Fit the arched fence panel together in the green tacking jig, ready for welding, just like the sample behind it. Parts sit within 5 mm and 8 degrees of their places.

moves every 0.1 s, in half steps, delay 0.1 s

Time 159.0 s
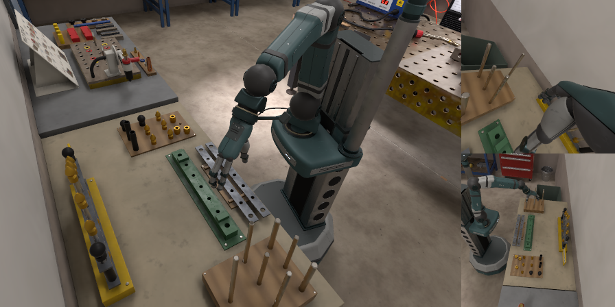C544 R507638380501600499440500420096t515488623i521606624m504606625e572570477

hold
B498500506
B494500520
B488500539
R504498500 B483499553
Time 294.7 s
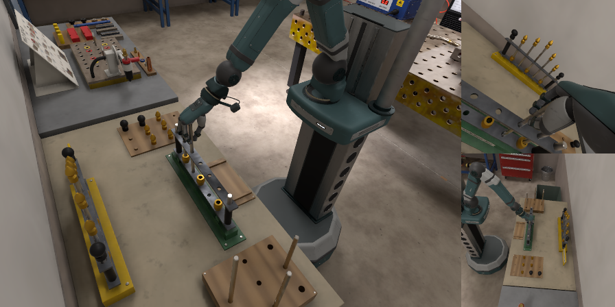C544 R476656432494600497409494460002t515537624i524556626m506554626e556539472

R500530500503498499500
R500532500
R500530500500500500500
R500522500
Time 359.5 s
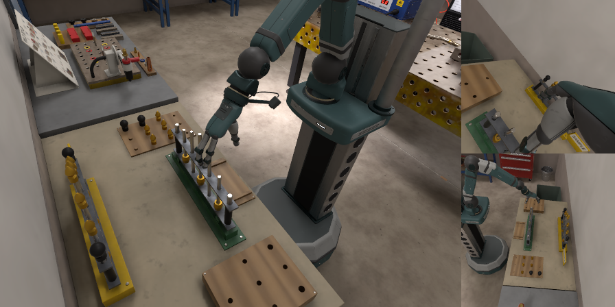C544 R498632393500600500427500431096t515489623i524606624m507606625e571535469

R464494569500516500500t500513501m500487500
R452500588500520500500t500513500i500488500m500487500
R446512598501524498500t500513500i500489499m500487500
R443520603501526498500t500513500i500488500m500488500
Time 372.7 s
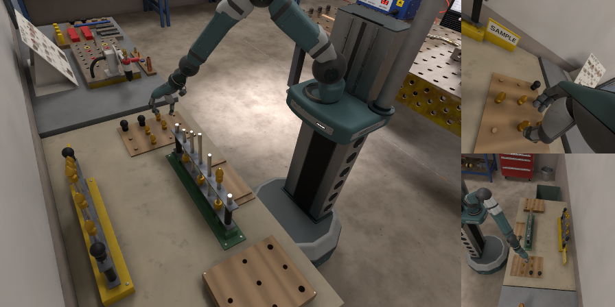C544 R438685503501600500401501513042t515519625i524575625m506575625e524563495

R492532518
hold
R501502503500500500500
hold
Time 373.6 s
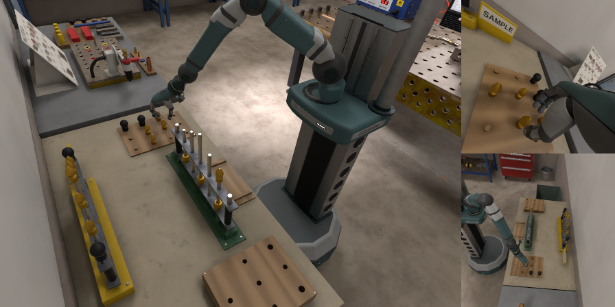C544 R437691505500600500401500515034t515522625i524572625m506571625e519570497

R500546500t500505500i500496500m500495500
R500534500t500505500i500496500m500495500
R500518500t500505500i500496500m500495500
R500504500t500505500i500496500m500495500
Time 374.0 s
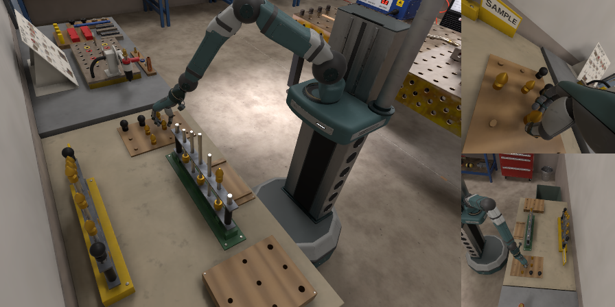C544 R437700505500600500401500515024t515528625i524568625m506565625e516575497

Rt500505500i500496500m500495500
Rt500505500i500496500m500495500
R500500500t500505499i500496500m500495500
Rt499500499i500496500m501500500
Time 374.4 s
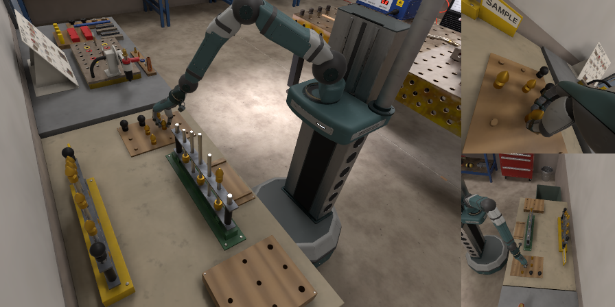C544 R437700505500600500401500515014t516532625i524563625m506560626e516575497

Ri500496500m500501499
Ri500496500
Rt500504499i500501500m500497499
Rt501509498i499499499m500495499
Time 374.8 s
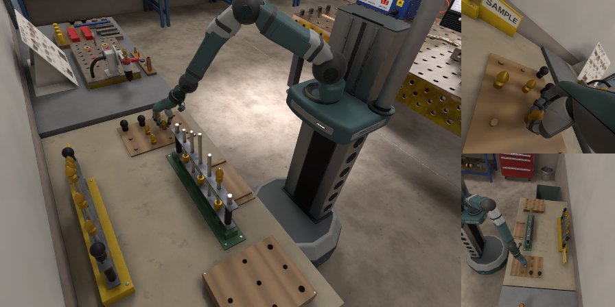C544 R437700505500600500401500515014t515531624i524559625m506560625e516575497

Rt501507499i499500500m500496500
R500496500t501507499i499498499
R502478496503496504500i500498499m499496498
R504454493505494507500i500497499
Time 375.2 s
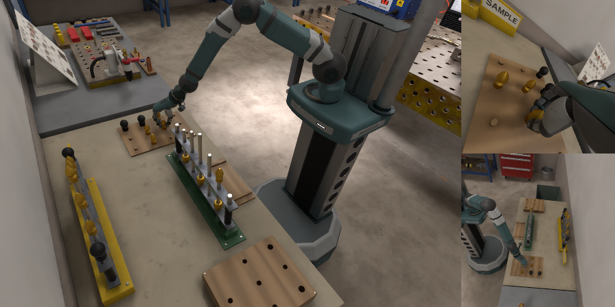C544 R437699505500600500401500514011t515534624i523561625m507559626e517574497

R509424487505494507500m500495498
R518404480503494504500t501506498
R526398469502494501500t501507498i499496499m500495498
R537404459500492500500t500508498
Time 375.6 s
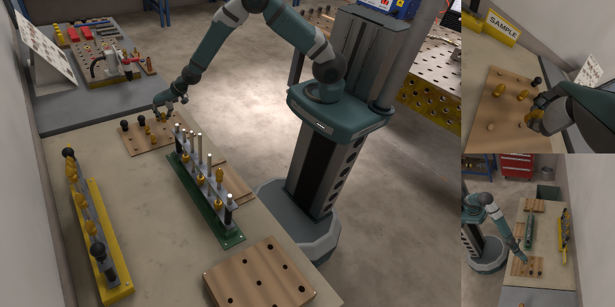C544 R440683502495600503401495509011t516534624i524560625m507559626e526560494

R544412449500492500500
R553420445499490497500
R558426441499488497500
R562430438501488498500
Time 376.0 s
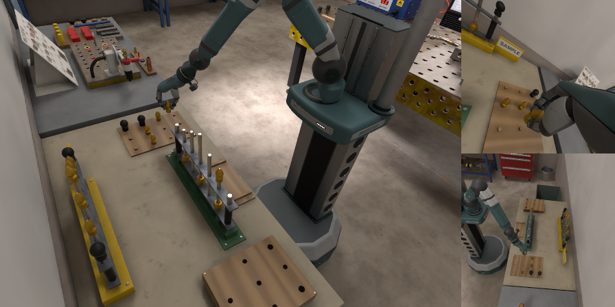C544 R450665491495600503400495503010t516534624i524560625m506559625e542546489

R565436433500486500500
R566440429498486499500
R567442425499484497500
R562446420499482497500
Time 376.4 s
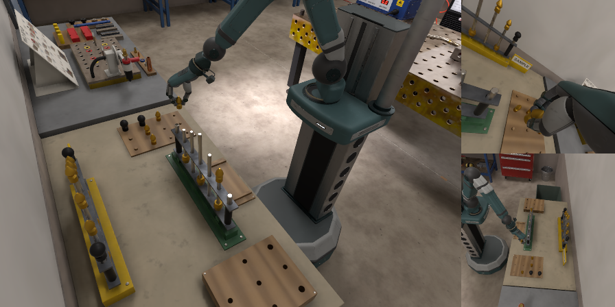C544 R463651478494600502400494493010t516534624i524560625m506559625e559537485

R558448416499480497500
R556450412499478497500
R550454406498476499500
R545456402498476499500
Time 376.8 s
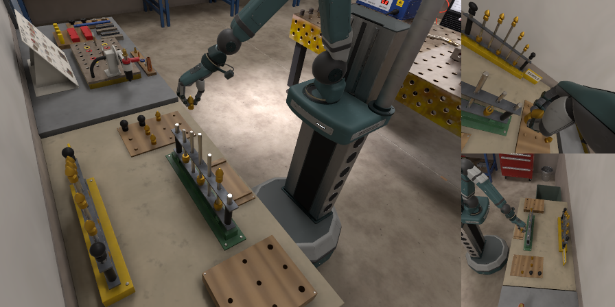C544 R475640461494600502403495478010t516534624i524560625m506559625e573533483

R538458398498474499500
R533460395498474499500
R529464390499474497500
R526468386499474497500
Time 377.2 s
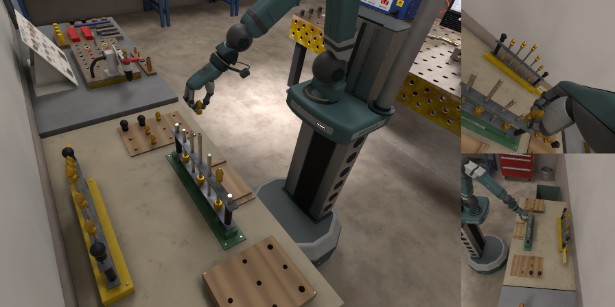C544 R482632441494600501408495460010t516534624i524560625m506559625e579532482

R527476385498474499500
R526488386498474499500
R526510395498478499500
R526530407498480499500
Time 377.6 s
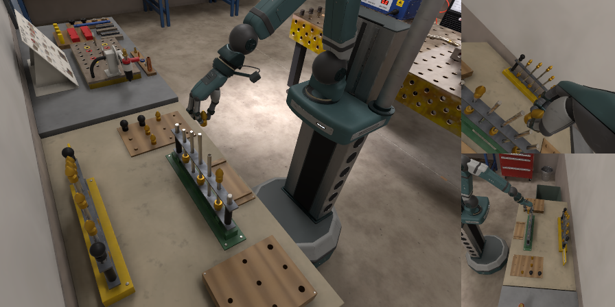C544 R487628419494600500417495444010t516534624i524560625m506559625e576533477

R523540430498486499500t500507498m500494497
R516540454498490499500
R511526476
R505510491
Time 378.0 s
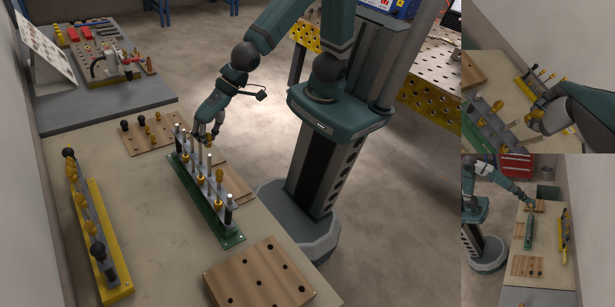C544 R491636406495600499423496437010t516534624i524560625m506559625e571534472

hold
hold
R501504498
R500510500
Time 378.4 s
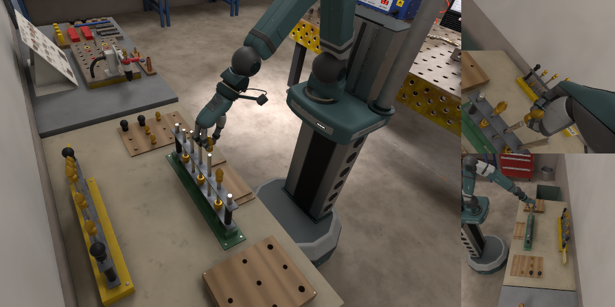C544 R491637406495600499423495437010t516534624i524560625m506559625e571534471

R500514500
R499518502503498499500
R499516502
R500512500
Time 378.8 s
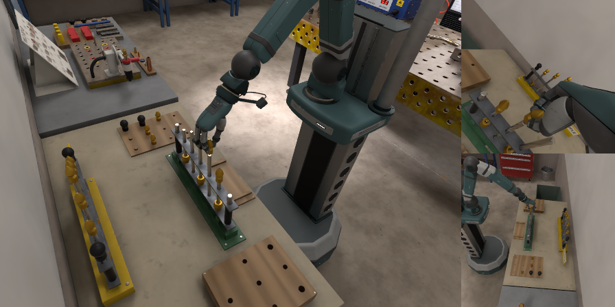C544 R491640406495600500423496436010t516534624i524560625m506559625e569535470

R500512500
R502512501
R500514500
R500514500
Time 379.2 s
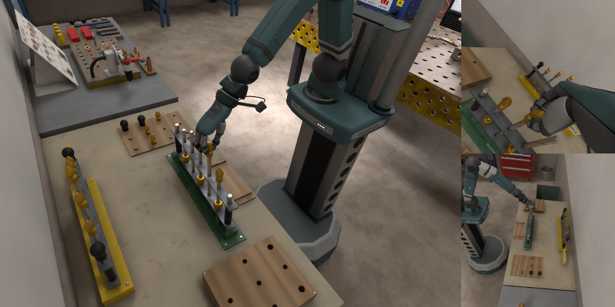C544 R491643406495600500423496436010t516534624i524560625m506559625e567536469

R500514500
R500512500
R500508500
hold
